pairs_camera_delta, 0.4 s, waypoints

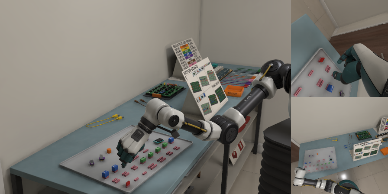R -66 238 1281, -35 77 54, -52 32 -79, 13, tips 14 27 124, 15 67 126, 6 43 74, -10 40 66, -21 39 60. Base. Camera 722, 0 -95 -31

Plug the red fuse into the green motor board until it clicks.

position x=+18 y=+49 z=-12 rotation rx=-0.2 ry=-0.5 rz=+4.9 grip=-1 thumb thumb_x=+0 thumb_y=+0 thumb_z=+0 index index_x=+0 index_y=-1 index_z=-1 middle middle_x=+0 middle_y=+0 middle_z=+0 ring ring_x=+0 ring_y=+0 ring_z=-1 little little_x=+0 little_y=+0 little_z=+0 | base forward=+0 left=+0 turn_left=+0.0
